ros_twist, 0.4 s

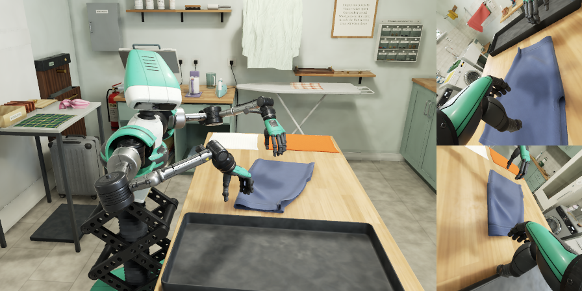R 449 -280 249, -1 -1 -100, 65 76 -1, 70, tips 15 4 125, 21 90 125, 4 90 126, -12 90 122, -28 90 109. L 601 102 265, 3 -2 -100, -39 92 -3, 71, tips 15 -4 125, 21 -90 125, 4 -89 125, -12 -90 122, -28 -92 108. Base. Camera 478 -1419 879, -7 93 -37, 100 8 0

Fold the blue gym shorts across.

right_twist: {linear: {x: 0.043, y: 0.107, z: -0.017}, angular: {x: 0.01, y: -0.02, z: 0.38}}
right_gripper: {position: 0.070}
right_thumb: {thumb_x: 0.000, thumb_y: 0.000, thumb_z: 0.000}
right_index: {index_x: 0.000, index_y: 0.000, index_z: 0.000}
right_middle: {middle_x: 0.000, middle_y: 0.000, middle_z: 0.000}
right_ring: {ring_x: 0.000, ring_y: 0.000, ring_z: 0.000}
right_little: {little_x: 0.000, little_y: 0.000, little_z: 0.000}
left_twist: {linear: {x: -0.004, y: -0.008, z: -0.010}, angular: {x: 0.05, y: 0.02, z: -0.32}}
left_gripper: {position: 0.071}
left_thumb: {thumb_x: 0.000, thumb_y: 0.000, thumb_z: 0.000}
left_index: {index_x: 0.000, index_y: 0.000, index_z: 0.000}
left_middle: {middle_x: 0.000, middle_y: 0.000, middle_z: 0.000}
left_ring: {ring_x: 0.000, ring_y: 0.000, ring_z: 0.000}
left_little: {little_x: 0.000, little_y: 0.000, little_z: 0.000}
cmd_vel: {linear: {x: 0.000, y: 0.000}, angular: {z: 0.000}}
